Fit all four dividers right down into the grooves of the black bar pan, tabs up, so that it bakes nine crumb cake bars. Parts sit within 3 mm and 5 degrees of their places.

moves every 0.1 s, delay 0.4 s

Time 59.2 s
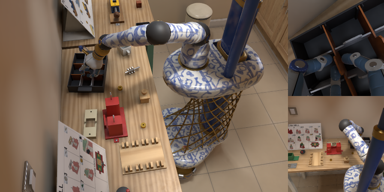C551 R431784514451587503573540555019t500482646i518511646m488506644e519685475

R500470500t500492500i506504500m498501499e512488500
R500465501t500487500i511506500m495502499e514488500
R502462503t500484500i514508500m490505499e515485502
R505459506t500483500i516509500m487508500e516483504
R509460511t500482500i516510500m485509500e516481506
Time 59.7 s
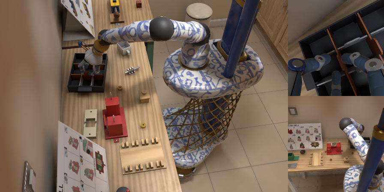C551 R431773514451587503573540556031t500478646i518511646m477514647e523679476

R514463517t500482500i517510500m484509500e516481509
R516468521t500482500i517510500m483509500
R516474521t500483500i517509500m483510500
R513481517t500483500i516509500m484510500
R509487512t500482500i516509500m484509500
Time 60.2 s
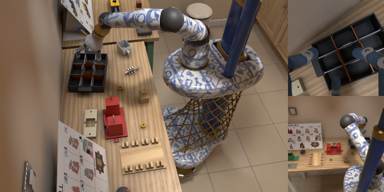C551 R435751519451587503573540556079t500452647i541524647m459523647e533669479

R506493507t500485500i515509499m485509499
hold
Rt500494500m495503500
hold
Rt500499500
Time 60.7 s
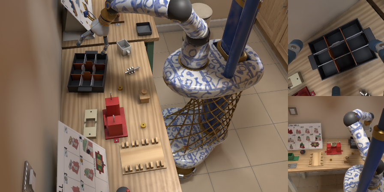C551 R442742527451587503573540556138t500423647i566538647m434538647e538663484

hold
hold
hold
hold
hold
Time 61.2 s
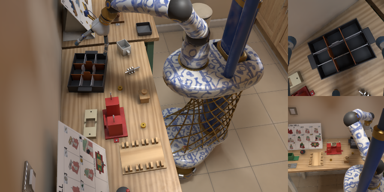C551 R442742527451587503573539556142t500418647i571541646m429541647e538663483

hold
hold
hold
hold
hold
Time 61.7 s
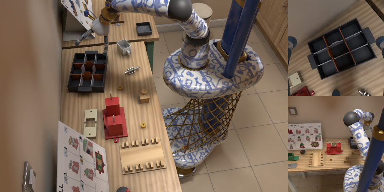C551 R442742527451587503573539556142t500418647i571541646m429541647e538663483

done
